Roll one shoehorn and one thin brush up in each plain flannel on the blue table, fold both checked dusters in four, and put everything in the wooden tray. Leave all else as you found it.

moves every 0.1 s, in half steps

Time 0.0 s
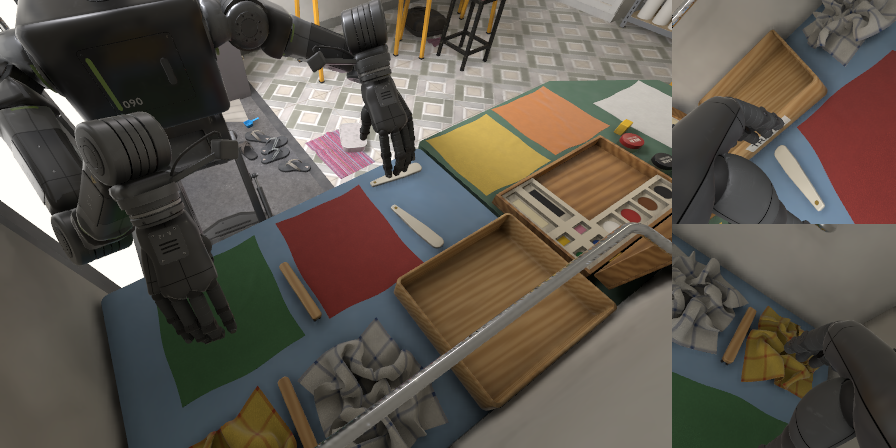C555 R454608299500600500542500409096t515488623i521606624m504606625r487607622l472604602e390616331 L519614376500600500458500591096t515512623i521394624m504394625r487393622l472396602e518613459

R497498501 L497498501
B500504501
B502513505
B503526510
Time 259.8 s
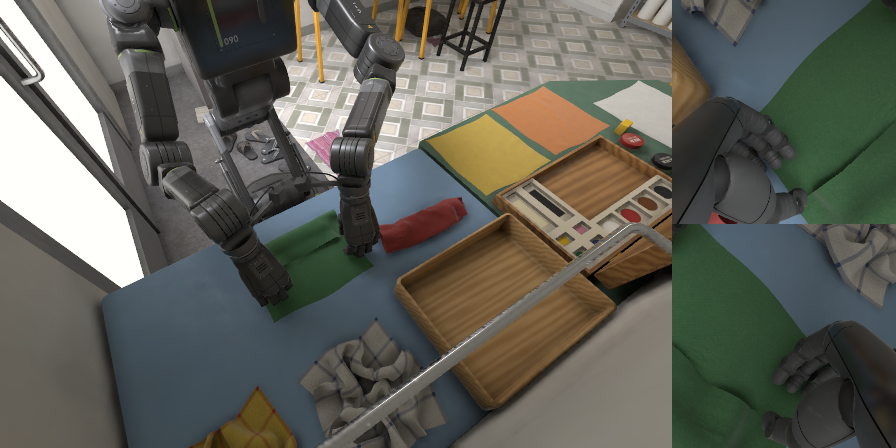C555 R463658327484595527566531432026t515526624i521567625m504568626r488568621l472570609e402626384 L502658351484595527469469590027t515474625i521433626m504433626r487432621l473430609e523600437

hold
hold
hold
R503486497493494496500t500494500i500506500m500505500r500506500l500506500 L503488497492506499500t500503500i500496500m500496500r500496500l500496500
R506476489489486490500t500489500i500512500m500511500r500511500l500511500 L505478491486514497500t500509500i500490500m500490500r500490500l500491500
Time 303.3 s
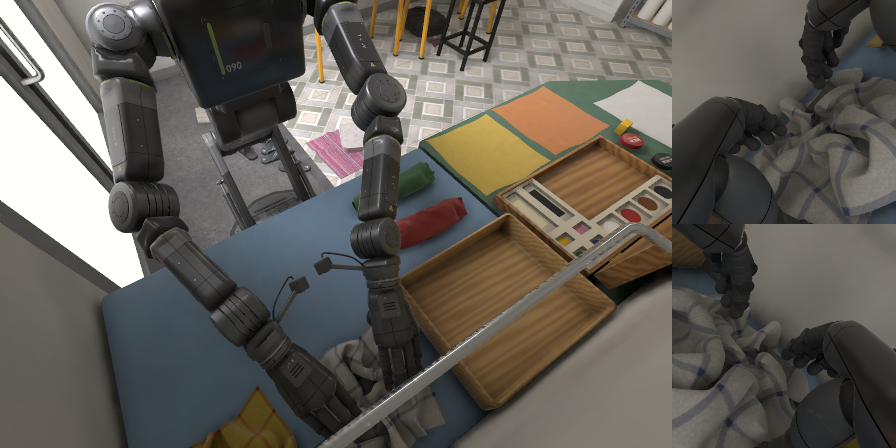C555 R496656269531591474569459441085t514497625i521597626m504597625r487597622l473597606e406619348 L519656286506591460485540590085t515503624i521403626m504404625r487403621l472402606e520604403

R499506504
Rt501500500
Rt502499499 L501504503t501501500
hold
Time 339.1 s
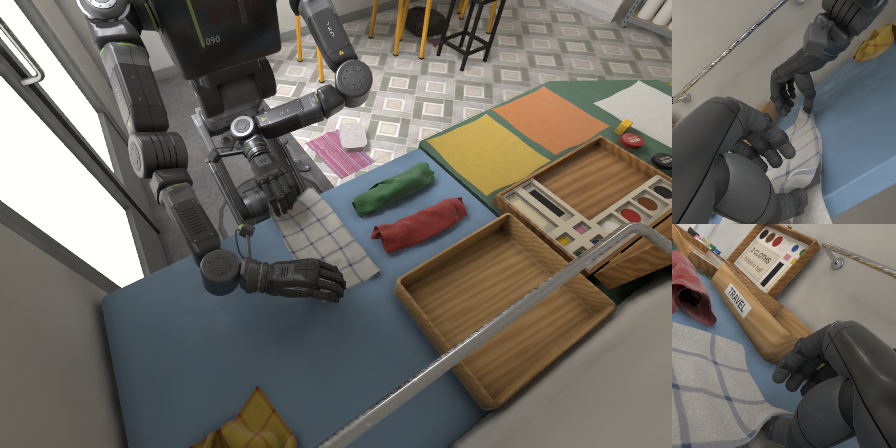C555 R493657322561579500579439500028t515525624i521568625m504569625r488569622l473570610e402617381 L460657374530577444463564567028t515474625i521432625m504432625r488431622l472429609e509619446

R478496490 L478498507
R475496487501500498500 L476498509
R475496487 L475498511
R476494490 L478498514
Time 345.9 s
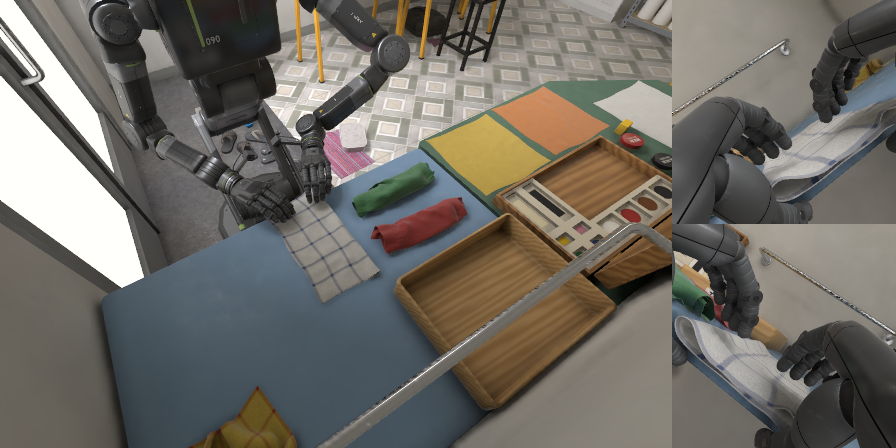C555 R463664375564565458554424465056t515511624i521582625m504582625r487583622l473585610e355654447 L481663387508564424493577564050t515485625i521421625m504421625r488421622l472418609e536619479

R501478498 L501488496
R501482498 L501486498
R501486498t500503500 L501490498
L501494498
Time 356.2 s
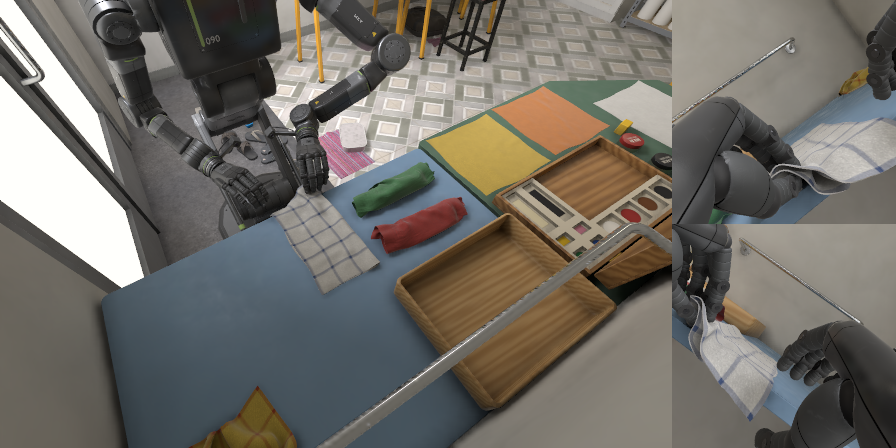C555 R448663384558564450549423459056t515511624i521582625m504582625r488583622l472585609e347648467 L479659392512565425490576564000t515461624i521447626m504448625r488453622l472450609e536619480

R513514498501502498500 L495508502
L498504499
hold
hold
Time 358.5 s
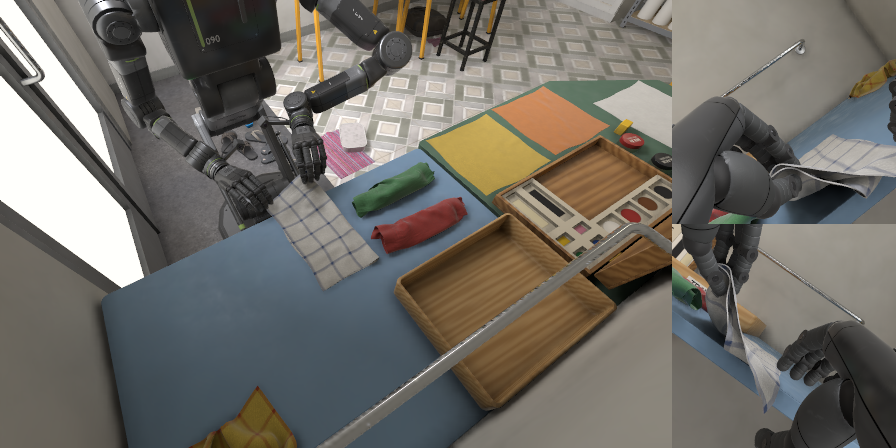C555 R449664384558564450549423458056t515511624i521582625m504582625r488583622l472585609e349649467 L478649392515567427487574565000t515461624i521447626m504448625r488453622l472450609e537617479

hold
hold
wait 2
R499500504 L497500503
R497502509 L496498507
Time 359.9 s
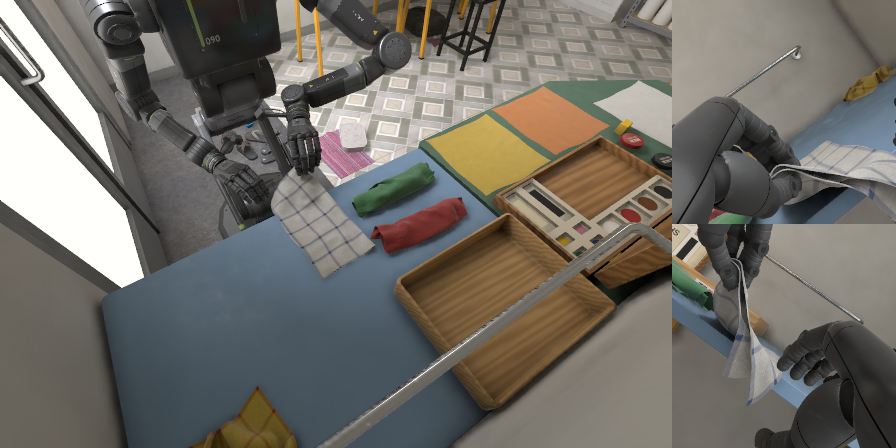C555 R446666391558564450549423458056t515511624i521582625m504582625r488583622l472585609e345645472 L474648398513567427488574566000t515461624i521447626m504448625r488453622l472450609e537618481

hold
hold
hold
hold
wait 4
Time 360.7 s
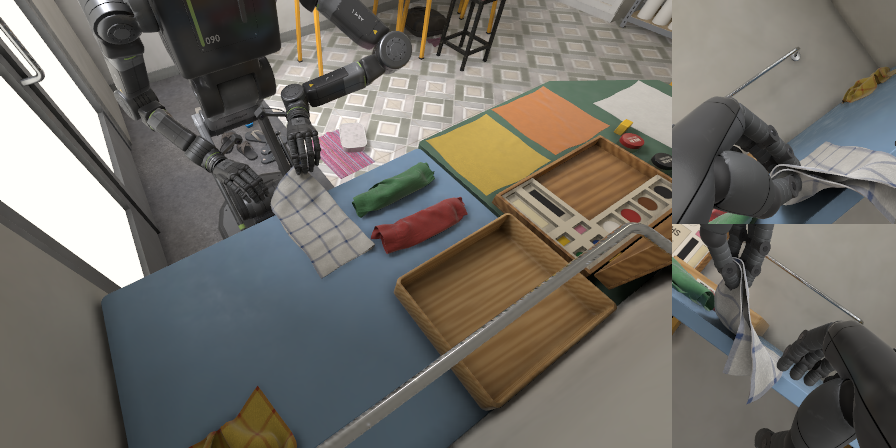C555 R445666392558564450549423458056t515511624i521582625m504582625r488583622l472585609e344645472 L474648399512567427489574566000t515461624i521447626m504448625r488453622l472450609e537618481

R502500501503498492500t500499500i500501500m500501500r500501500l500501500
R505500504503496484500
R506500506507492475500
R508500507510492470500
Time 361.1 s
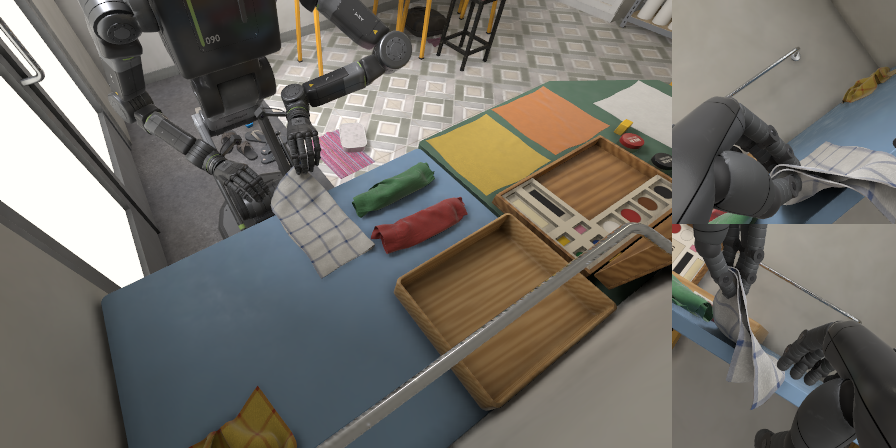C555 R446666393566559454542420457057t515511624i521583625m504583625r488584622l472586609e340645467 L474648399512567427489574566000t515461624i521447626m504448625r488453622l472450609e537618481

R509500505511492468500
R511500506511492468500
R513500506510494470500
R513500506512494470500
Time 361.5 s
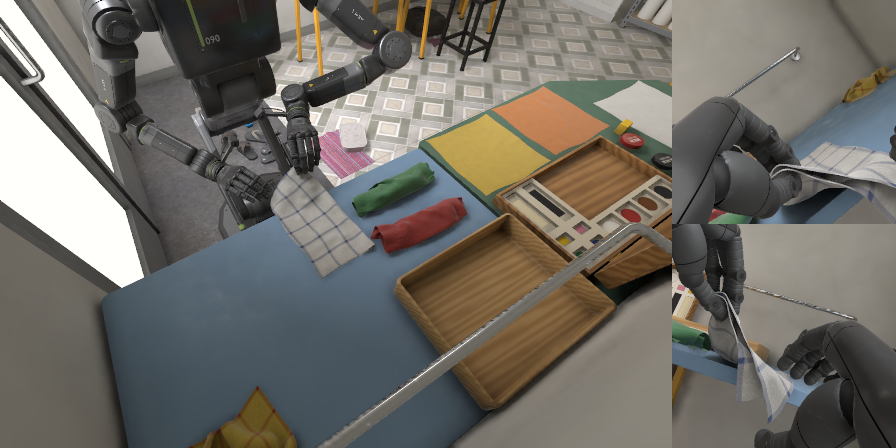C555 R449666395580546462525416452058t515511624i521583625m504583625r488584622l472586609e336645456 L474648399512567427489574566000t515461624i521447626m504448625r488453622l472450609e537618481

R514500507512496472500
R514500507512496472500
R520498503515498469500
R524498498517498468500
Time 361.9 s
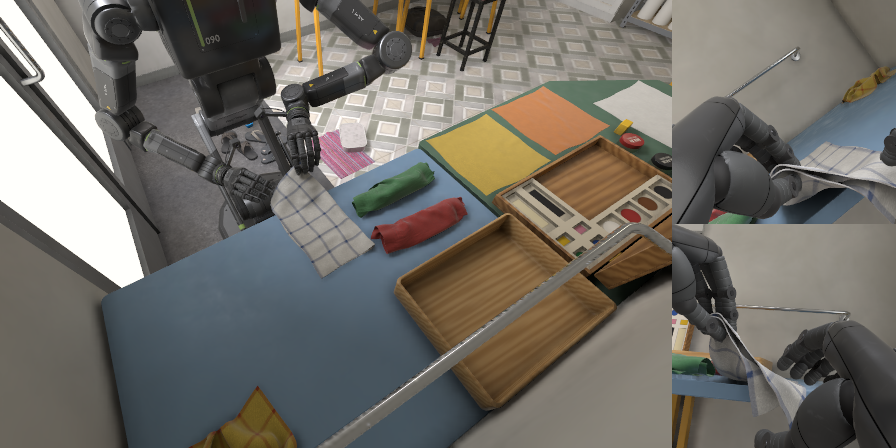C555 R452665397590530468508417445058t515511624i521583625m504583625r488584622l472586609e339647450 L474648399512567427489574566000t515461624i521447626m504448625r488453622l472450609e537618481

R527498495519500470500
R529496491517500474500
R528494486513500481500
R526494486508500490500
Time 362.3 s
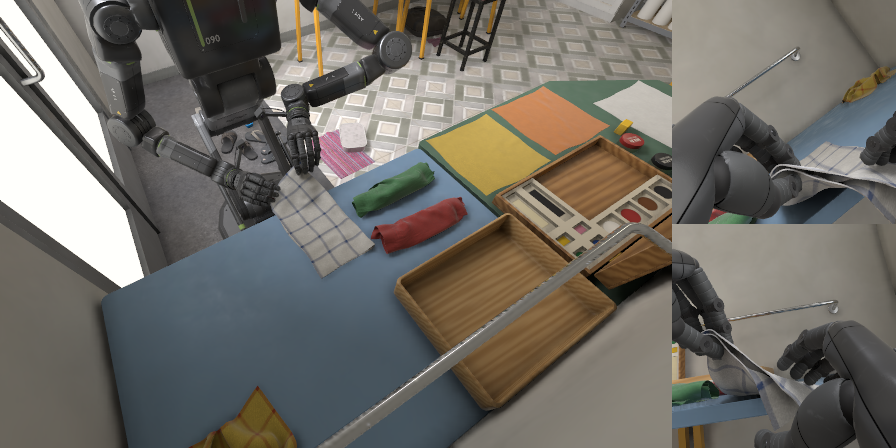C555 R458664395594517471493424435058t515511624i521583625m504583625r488584622l472586609e347651448 L474648399512567427489574566000t515461624i521447626m504448625r488453622l472450609e537618481

R524492485
R522490484
R518490483
R516492484
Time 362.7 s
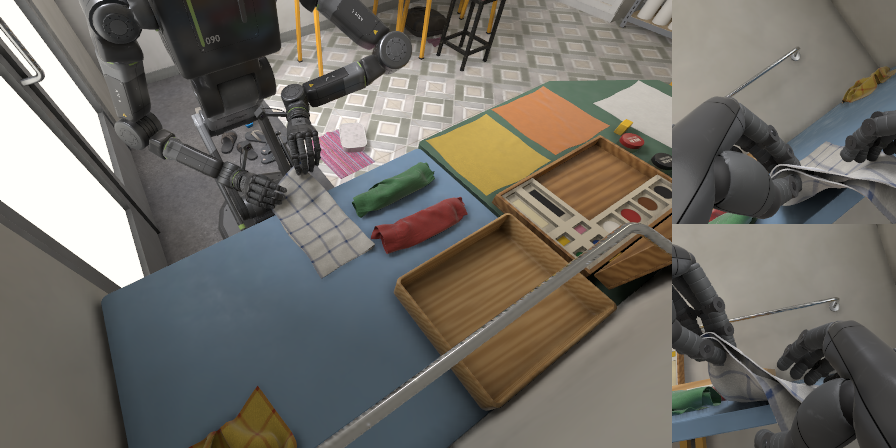C555 R463662392594516471492425434058t515511624i521583625m504583625r488584622l472586609e351652447 L474648399512567427489574566000t515461624i521447626m504448625r488453622l472450609e537618481

R513494486
R510496491
R504496493
hold
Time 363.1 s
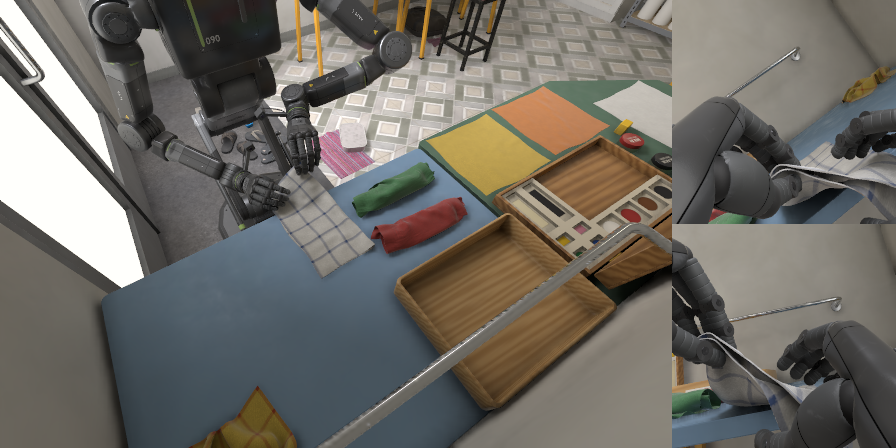C555 R465662390594516471493425434058t515511624i521583625m504583625r488584622l472586609e353653446 L474648399512567427489574566000t515461624i521447626m504448625r488453622l472450609e537618481

hold
hold
R503496499504504501500t500506500i500494500m500495500r500495500l500495500 L500498500500504500500
R503492497508510503500 L502498501502508501500
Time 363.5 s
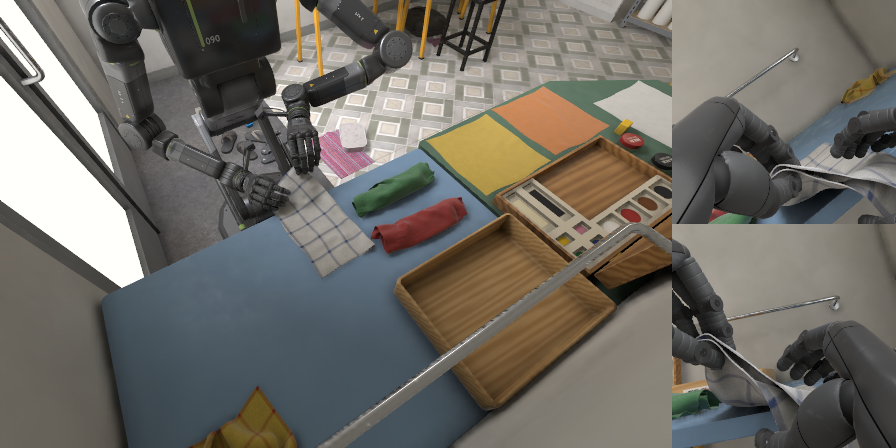C555 R465661390594517469492426433053t515513624i521580625m504581625r488582622l472583609e353653447 L474648399511567427490574566000t515461624i521447626m504448625r488453622l472450609e537618481

R503486497509512505500m500495500r500495500l500495500e513502542 L502498501502512501500
R503486497510514508500t500501500i500499500m500499500r500494500l500494500e519502551 L502500501502516501500
R502484494509514510500t501506500i499497500m500499500r500494500l500494500 L503500499503516499500
R502486494507512511500t501500500i499500500r500497500l500498500 L503500499503514499500
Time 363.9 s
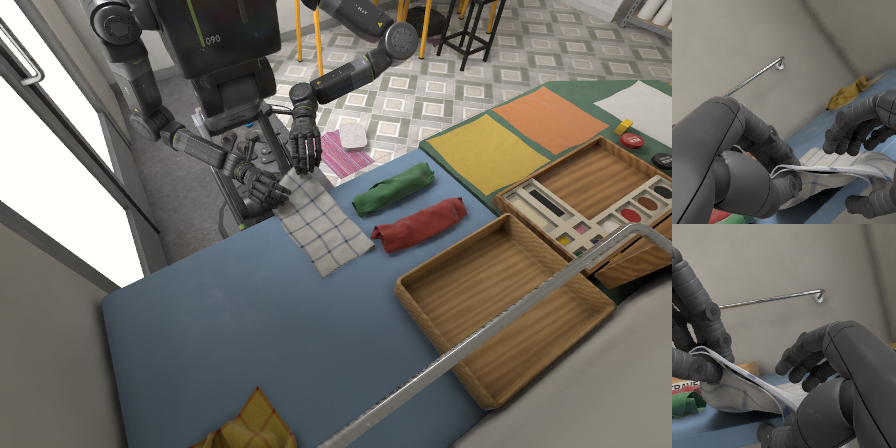C555 R466658389589525462489430429044t515518624i521576625m504578625r488575622l472576609e357653457 L474648399503568427497573568000t515461624i521447626m504448625r488453622l472450609e541613483

R499488496506510513500t500504500i500497500m500498500r500497500l500497500 L503498499502512501500
R497490497504510512500t500498500i500500501r500503500l500503500 L501498498502512501500
R493490496502506513500 L501500498502510501500
R488492492501504515500i500501500 L501500498502508501500
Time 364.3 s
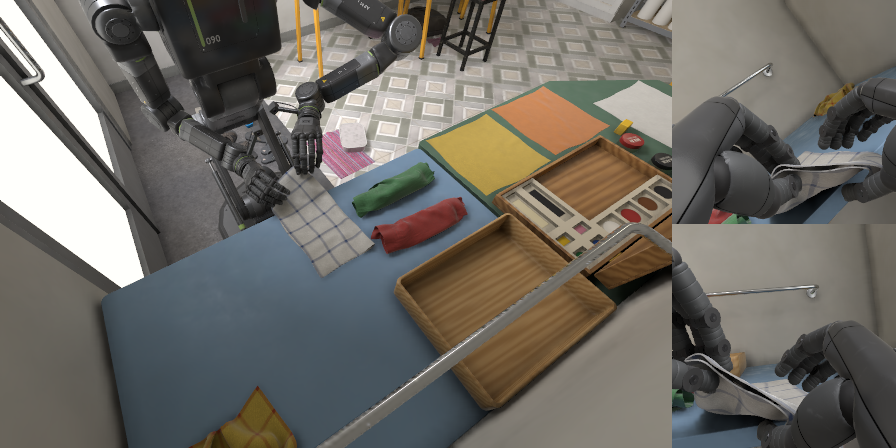C555 R465657388585533458491431428044t515518624i521576626m504576625r488576622l472578609e362652468 L474648399498569428502572569000t515461624i521447626m504448625r488453622l472450609e543610485

R482494490499502516500 L501500498502508501500
R480496491496500518500 L502500501500506500500
R484498492494498517500 L502500501500504500500
R486496493494498517500 L500502500500504500500
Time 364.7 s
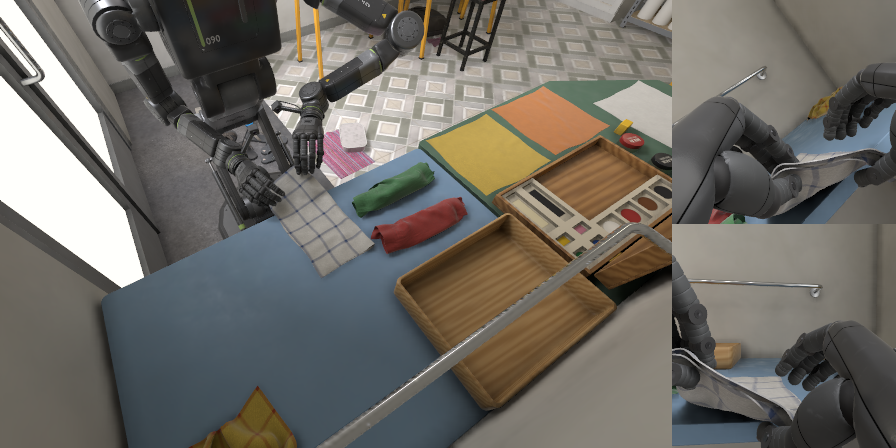C555 R461657386579543457501428431045t515517624i521576625m504576625r488577622l472579609e364651473 L475648399495569428505572569000t515461624i521447626m504448625r488453622l472450609e544609487

R487496494493498514500 L503506499e503494499
R489498496491498514500 L504510501
R491498495491496514500 L503514503500498500500
R495500496492496512500 L504516506500496500500
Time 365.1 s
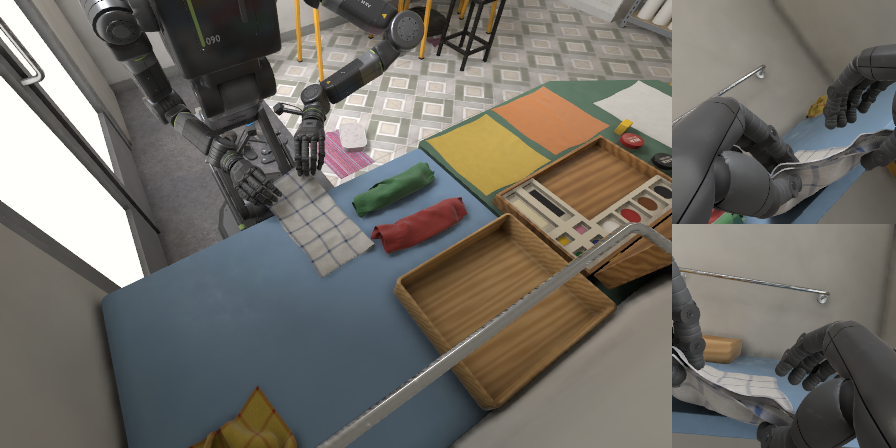C555 R459656385576548456510425435045t515517624i521576625m504576625r488577622l472579609e363650474 L475651400495569428505572569000t515461624i521447626m504448625r488453622l472450609e544608487

R496500499493498508500 L503512503500496500500
R496498499494498506500 L502508501501494498500
hold
hold
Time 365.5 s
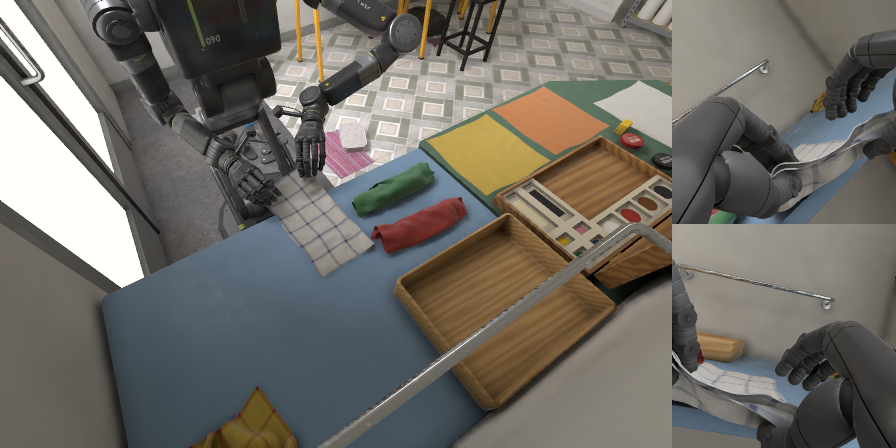C555 R458656385574549455514423438045t515517624i521576625m504576625r488577622l472579609e361650473 L476653400497569428503572569000t515461624i521447626m504448625r488453622l472450609e544610488

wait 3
L498500499
hold
L498500499
hold
hold
R500500500498496506500t500506500i500494500m500495500r500494500l500494500 L501502498
R497502501494492513500t500511500i500489500m500489500r500489500l500489500 L501504498502498501500t500495499
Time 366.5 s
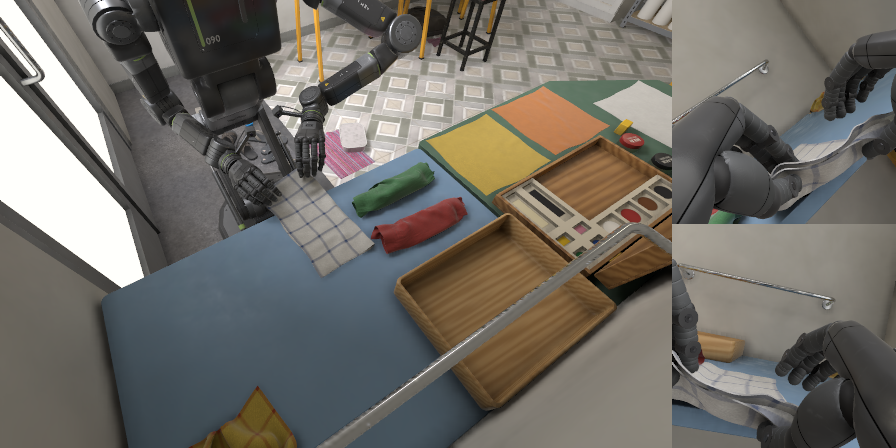C555 R458656385574550455514423438044t515517624i521576625m504576625r488577622l472579609e361650473 L476653401497569428503572569000t515461624i521447626m504448625r488453622l472450609e543611488

R497502501490490516500t500504500i500498500m500499500r500494500l500495500 L500504500
R497502501490490516500i500499500m500499500r500499500 L500504500500498500500i500504499
R497500501491490514500t500502500i500497500m500497500r500497500l500497500 L502504501500498500500m500502499
R497500501491490514500m500495500l500496500 L502504501500498500500
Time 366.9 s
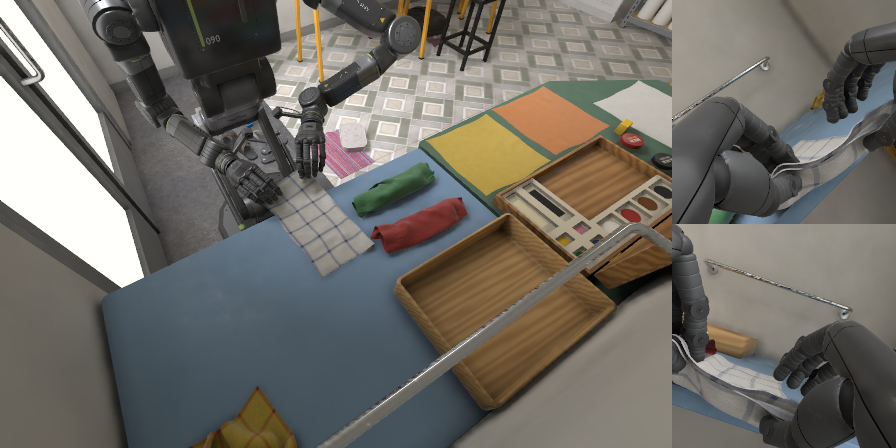C555 R458657386571555457528421446033t515523624i521570625m504571625r488570622l472572609e357651470 L476654401498570428502572570000t515461624i521446626m504448625r488453622l472450609e543611488

R497502501491490514500m500495500 L503502499500498500500t500495498m500503499
R497502501491490514500t500501500i500499500m500499500r500497500l500497500 L503504499500496500500i500505498
R498500499495494509500t500505499i500497499m500499500r500495500l500495500
Rt500501500i500499500r499500500l500501500
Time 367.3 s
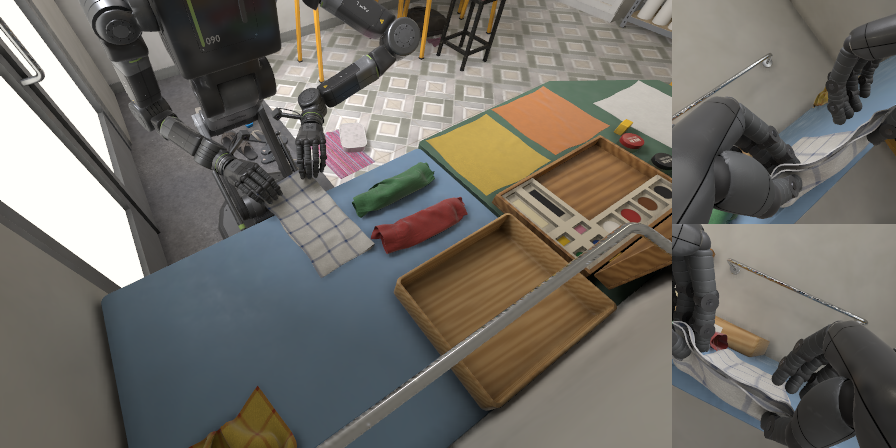C555 R457658386569559458538421453024t515527624i521566625m504566625r488564622l472566609e354651466 L476655401500570428500572570000t516462624i521447625m504449625r488453622l472450609e543612488

Rt500502500i500498500r500498500l500498500 Li499504499
Rt500506499i500497499m500498499r500497500l500497500
Rt500501500i500499500m500499500r500499500l500499500
Ri500499500m500499500r500498500l500498500
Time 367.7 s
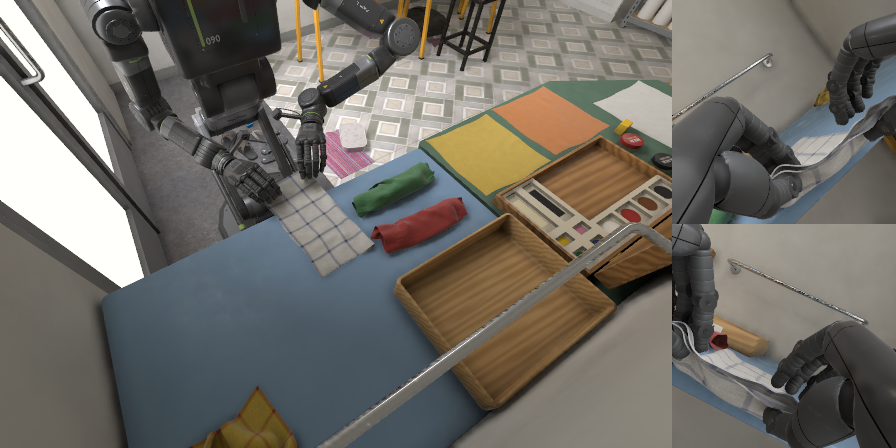C555 R457657386569559458538421453018t516531624i521563625m504565625r488562622l472564609e354651466 L476655401500570428500572570000t515462624i521448626m504449625r488453622l472450609e543612488

Rt499502501i500498501m500496501r500495500l500495500
R497500501i500496500
Rt500504500i500495500m500495500r500494500l500494500 L501502498
R497500501t500505500i500495500m500494500r500494500l500494500
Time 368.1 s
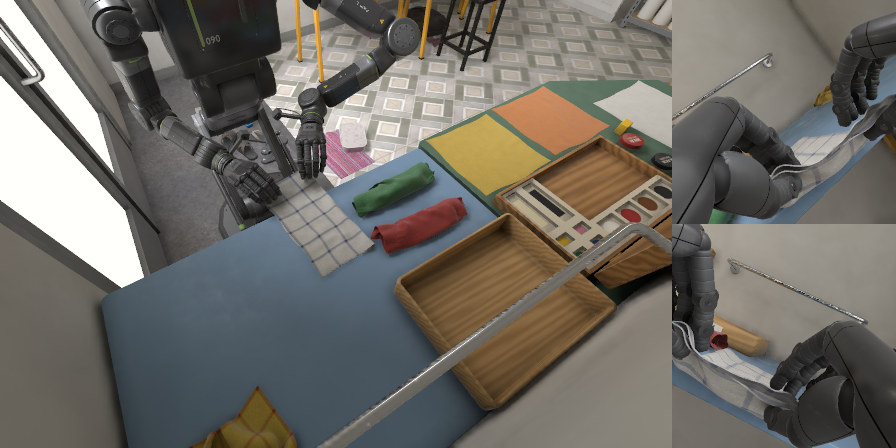C555 R457658387569559458538421452013t515533624i521560625m504561626r488557622l472559609e354651466 L476655401500570428501572570000t515462624i521448626m504449625r488453622l472450609e543612488

R497500501t500505500i500495500m500494500r500494500l500495500 L501502498
R497500501i500495500m500495500r500494500l500494500 L501502498
R497500501t500505500i500495500m500494500r500494500l500494500 L500502500
R497500501t500505500i500495500m500494500 L500502500
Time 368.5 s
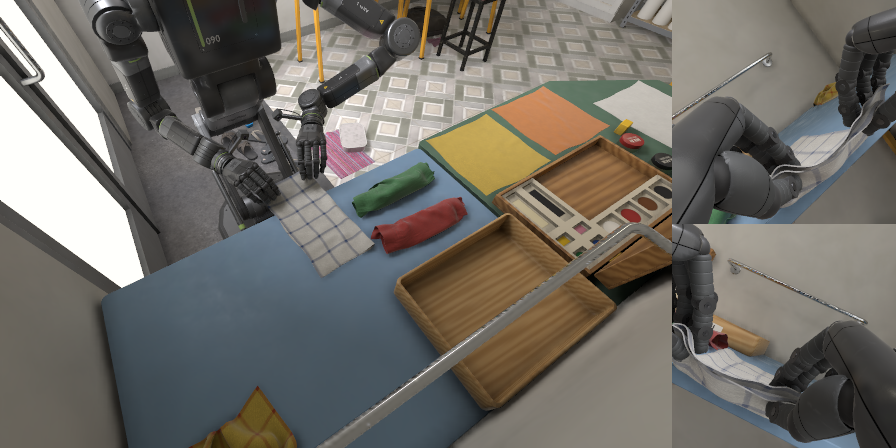C555 R457658387569559458538421452002t515538625i521554626m504554626r487549622l472552610e353650467 L477655401500570428501572570000t515462624i521448626m504449625r488453622l472450609e542613488

Rt500505500i500494500m500494500
Rt500507499i500493498m500494499
Rt500506499i500496499m500497499 L501500498
Rt501513496i499494498m500496498
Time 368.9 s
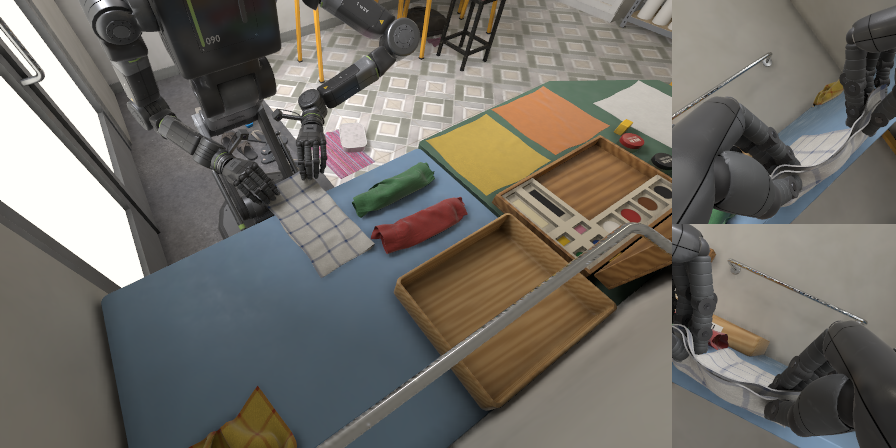C555 R456658387569559458538421452000t515536626i521551626m504551627r488547622l472549609e353650467 L477656401500570428501572570000t515462624i521448626m504449625r488453622l472450609e542613488

Rt501519494i499492497m501494497
Rt502520493i499490496
hold
hold
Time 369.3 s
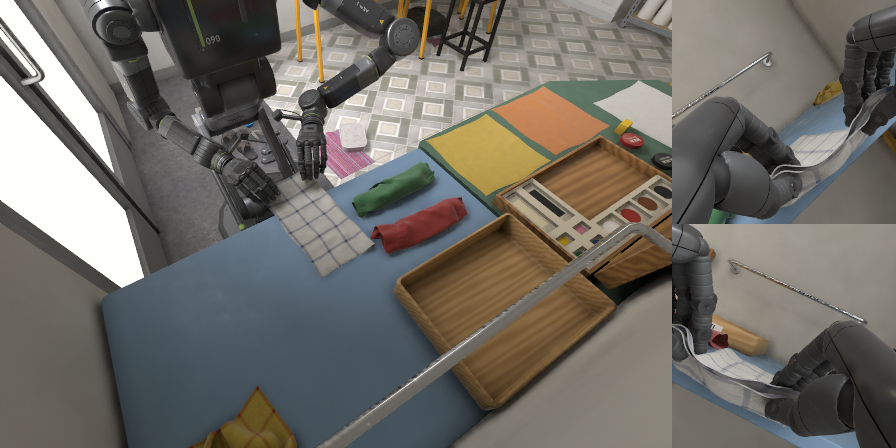C555 R456658387569559458538421452000t515537626i522552626m504551627r488547622l472549609e353650467 L477656401500570428501572570000t515462624i521448626m504449625r488453622l472450609e542613488

R498498499499498502500 L500498500
R498488499501496504500 L498488499502502501500
R494476500501494509500 L494478500504502499500e507484492
R490462503501490515500 L491466501506502500500e508478488
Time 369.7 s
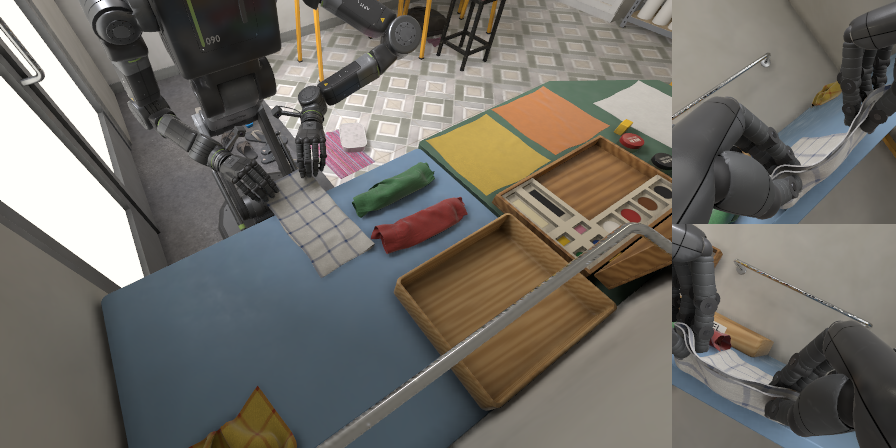C555 R455655388568562460544423454000t515537626i522552626m504551627r488547622l472549609e353650467 L476653401499571429501571571000t515462624i521448626m504449625r488453622l472450609e543611488

R490454505502488520500 L489460502509502499500e508474488
R488450504502488520500 L489456502511502499500e508474488
R488452504502486520500e503508473 L488456504511502499500e507474486
R488452504502486520500e490510450 L488456504511502499500e508472484
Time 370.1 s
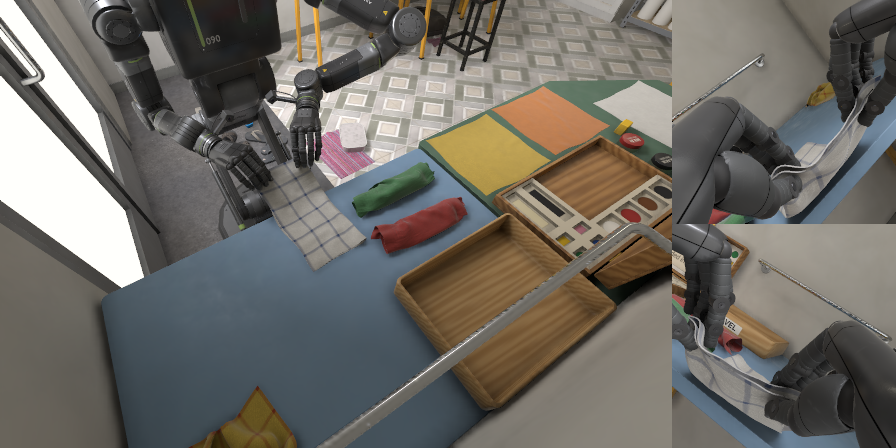C555 R453645389561572467559431458000t515537626i522552626m504551627r488547622l472549609e356651467 L474644403498576435502565576000t515462624i521448626m504449625r488453622l472450609e545606485

R489452502502488520500e484510435 L489456502511502499500
R489456502502488518500e485508427 L487460502511502499500
R490460503503488516500e484504425 L489464502508502501500
R493468502502492513500e490502437 L493472502506502500500
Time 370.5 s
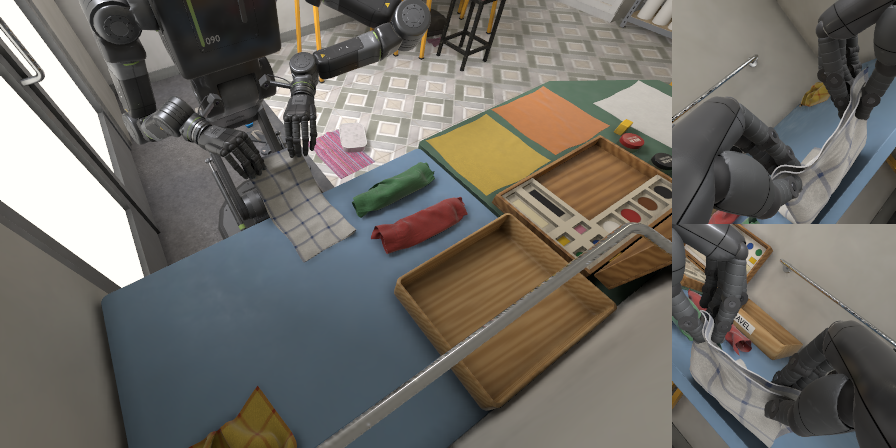C555 R451637390555579472569438462000t515537626i522552626m504551627r488547622l472549609e353653452 L471637403497580440503560580000t515462624i521448626m504449625r488453622l472450609e546600481

R496478501501494509500e498502457 L496480501504500499500
L497488501
hold
hold
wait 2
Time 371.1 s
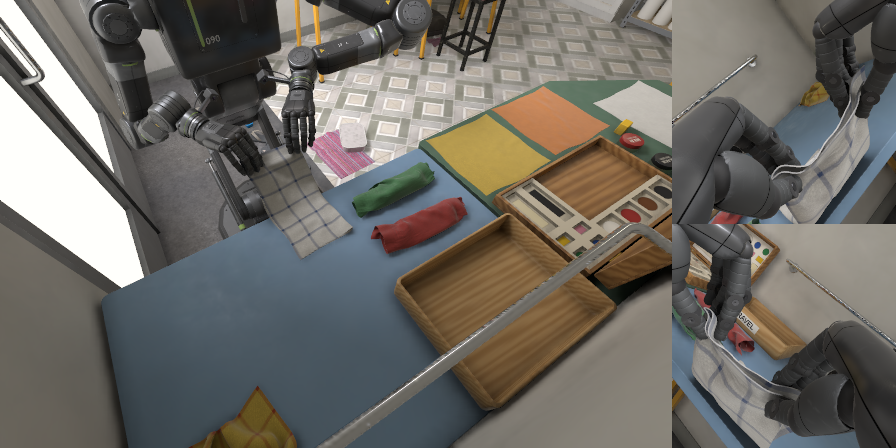C555 R450635390553581474572441464000t515537626i522552626m504551627r488547622l472549609e353653447 L471635404498581441504559581000t515462624i521448626m504450625r488453622l472450609e546598480

L501500498 B499500500
B492500500
R500498500 B481500500
B475500500
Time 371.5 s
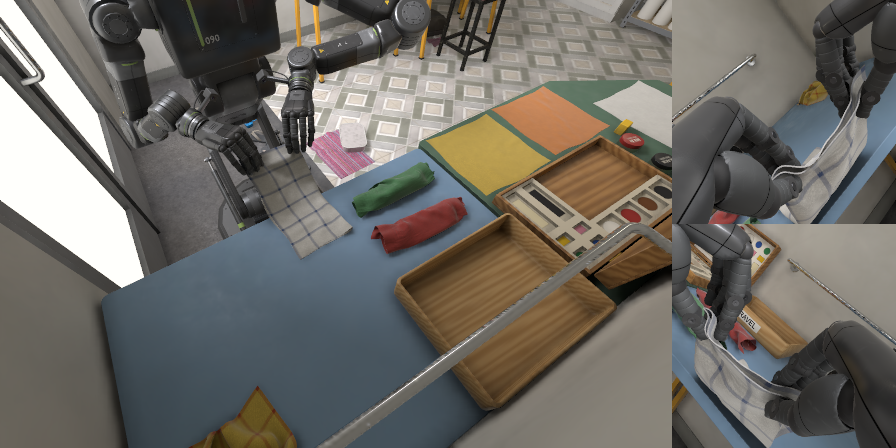C555 R449635391553581474572441463000t515537626i522552626m504551627r488547622l472549609e351653450 L470635405497581442503558581000t515462624i521448626m504450625r488453622l472450609e544598483

B480500500
hold
hold
hold
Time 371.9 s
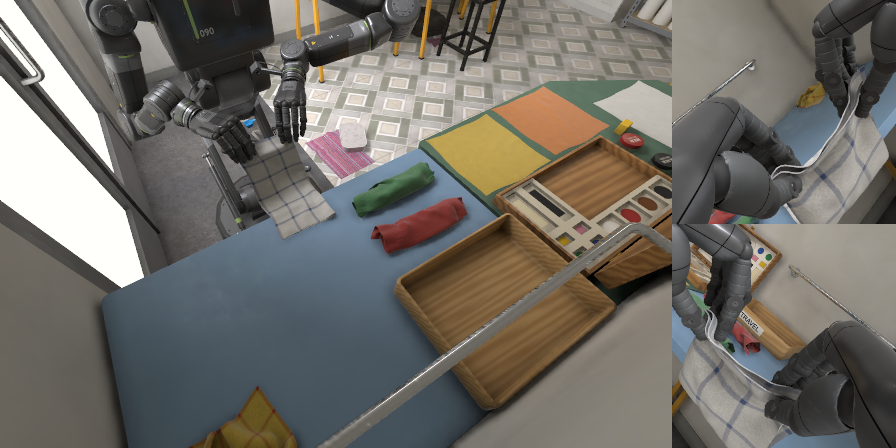C555 R445634399553581474572441464000t515537626i522552626m504551627r488547622l472549609e349653454 L466634412498581441504559581000t515462624i521448626m504450625r488453622l472450609e542598488

hold
hold
hold
hold
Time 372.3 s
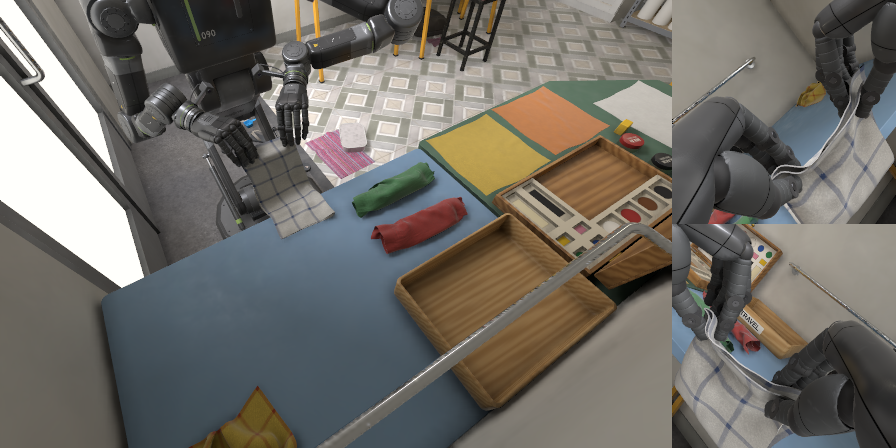C555 R446635398553581474572441464000t515537626i522552626m504551627r488547622l472549609e349653454 L466635411498581441503559581000t515462624i521448626m504450625r488453622l472450609e542598488

hold
hold
hold
hold
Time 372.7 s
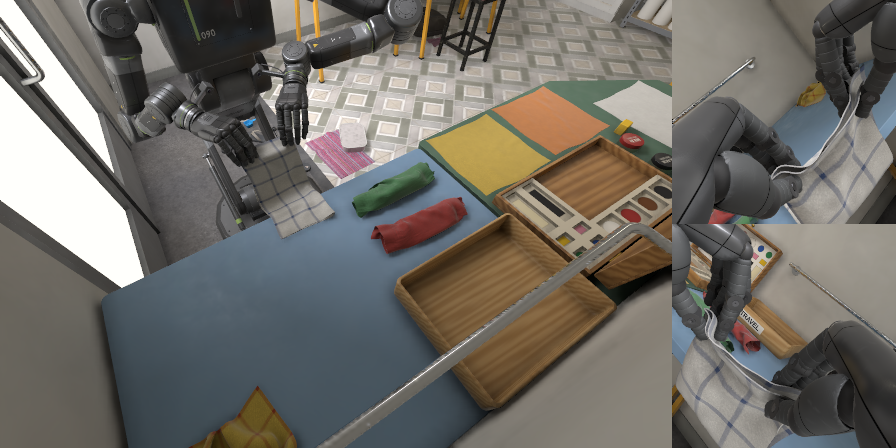C555 R446635398553581474572441464000t515537626i522552626m504551627r488547622l472549609e349653454 L466635411498581441503559581000t515462624i521448626m504450625r488453622l472450609e542598488

hold
R506488487 L506488487
R515478475 L515478475
R521468463 L522468461
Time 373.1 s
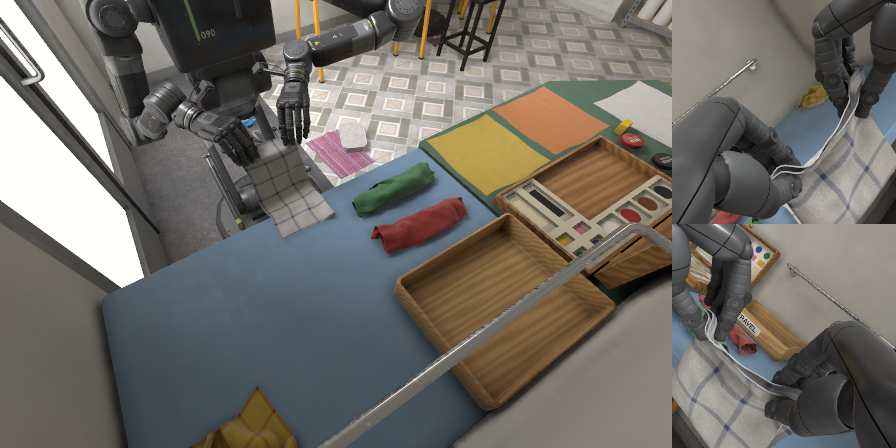C555 R447632395553581474572441464000t515537626i522552626m504551627r488547622l472549609e351654450 L468632408498581441503559581000t515462624i521448626m504450625r488453622l472450609e542596487

R526462456 L526462454
R527456452 L530458451e509452492
R527456452 L529458453
R527456452 L527456452
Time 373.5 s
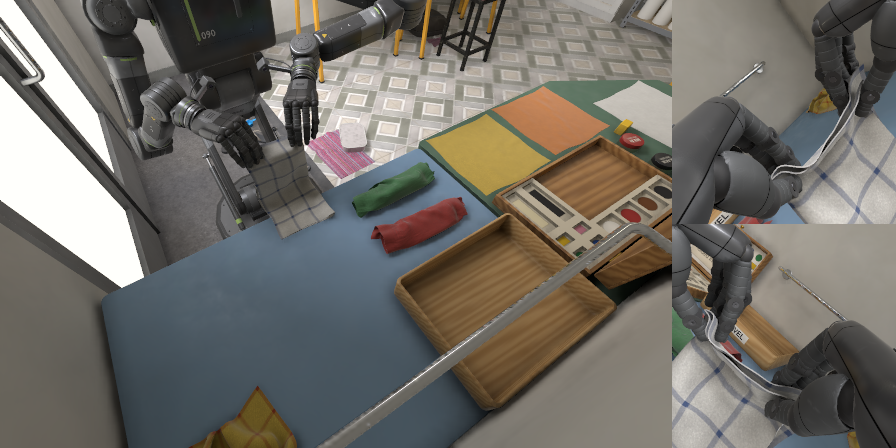C555 R453623385553581474572441464000t515537626i522552626m504551627r488547622l472549609e362654436 L474624398498581441504559581000t515462624i521448626m504450625r488453622l472450609e544587486

R526456454499500502500 L526456454
R526456454 L526454454502500501500
R526456454501500503500 L526454454e499452489
R526456454e530466426 L526456454503500499500
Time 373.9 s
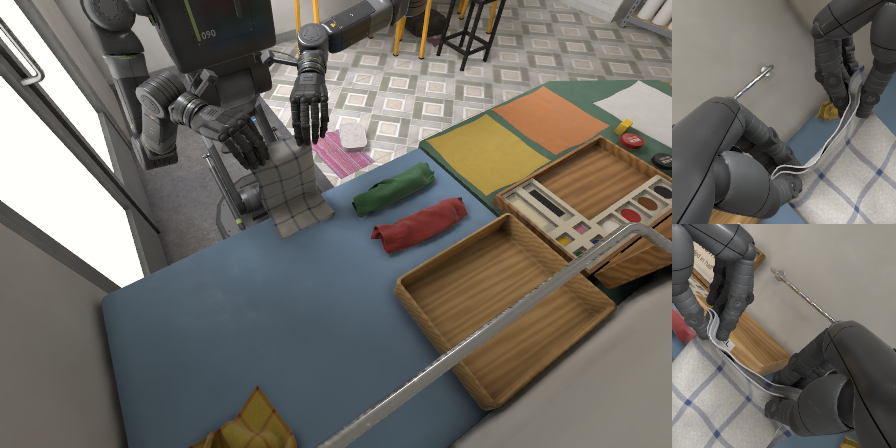C555 R459615375551582475573443463000t515537626i522552626m504551627r488547622l472549609e372650421 L480615388497582442503558581000t515462624i521448626m504450625r488453622l472450609e544579484

R526454454501500503500e520458422 L526454454503500499500
R524454455e528458431 L526454456504500499500
R524452455501500503500 L526452456
R525450458501500503500 L525450458503500499500
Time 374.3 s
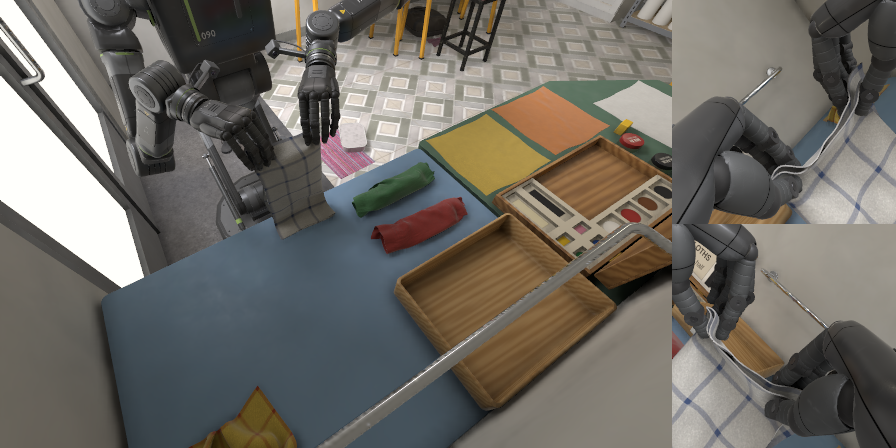C555 R464607367550583475574444463000t515537626i522552626m504551627r488547622l472549609e378641406 L485607380497583444504556583000t515462624i521448626m504450625r488453622l472450609e544569482

R524446460501500503500 L525446458503500499500
R524448460 L525446458504500499500
R525454458501500503500 L525452458
R526462454501500504500 L526462456503500499500e485460482
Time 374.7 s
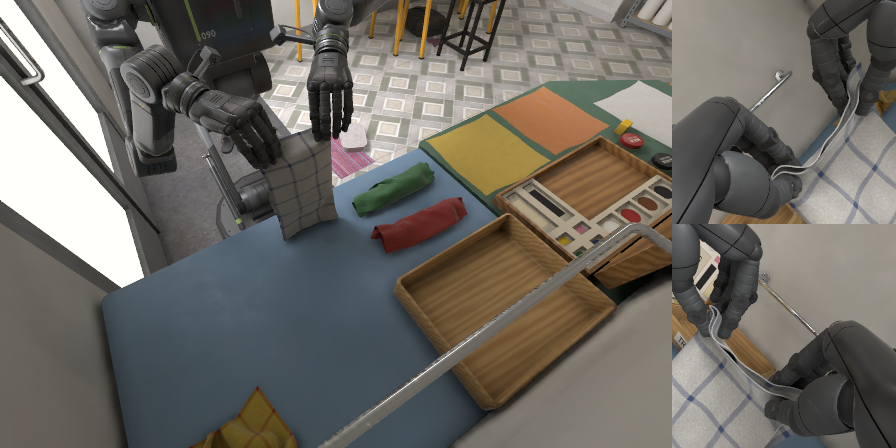C555 R470597358548584477576446463000t515537626i522552626m504551627r488547622l472549609e386631397 L491597371498584447504553584000t515462624i521448626m504450625r488453622l472450609e541560479

R527470452501502504500 L527472452504500499500e480462478
R527478452501502503500e517458468 L529478453e481468476
R526484456501500503500e503458465 L526484454504500499500
R521490463501500503500e503466473 L521490463
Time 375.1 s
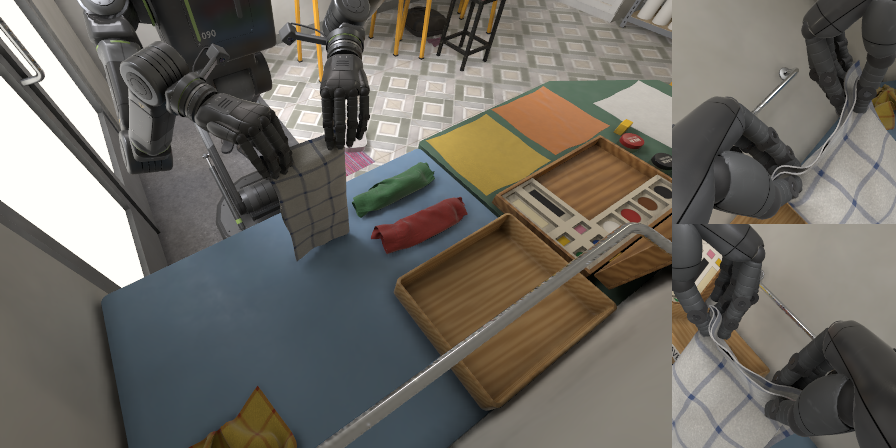C555 R476593348545586478577449461000t515537626i522552626m504551627r488547622l472549609e390622390 L497593361497586449504551586000t515462624i521448626m504450625r488453622l472450609e537553475

R514492473 L515490474
R506496487 L508498490500498500500
hold
L499496502
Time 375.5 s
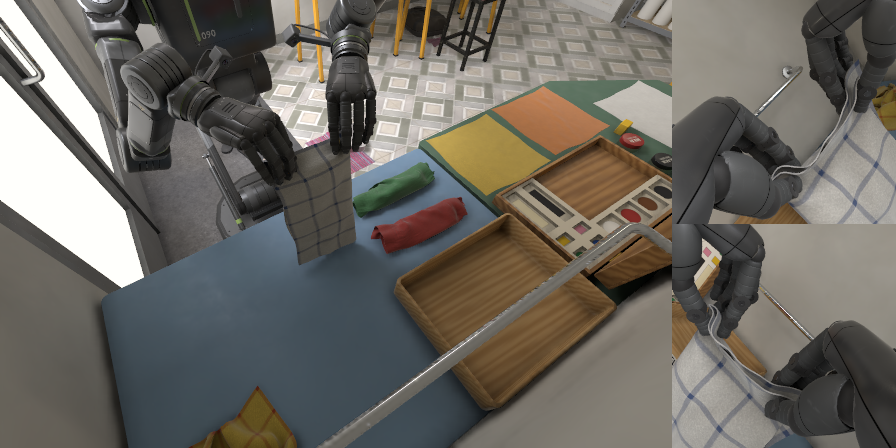C555 R478592344545587478577450461000t515537626i522552626m504551627r488547622l472549609e391619388 L499592357498587450504550586000t515462624i521448626m504450625r488453622l472450609e536552473

hold
hold
hold
hold
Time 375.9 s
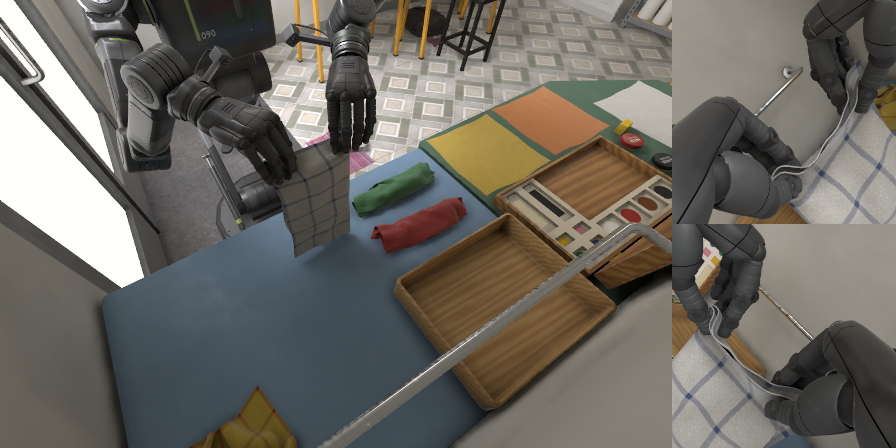C555 R478592344545586478577450461000t515537626i522552626m504551627r488547622l472549609e391619388 L499592357498586450504550586000t515462624i521448626m504450625r488453622l472450609e536552472

R497498503 L498498506
hold
R497496503
hold
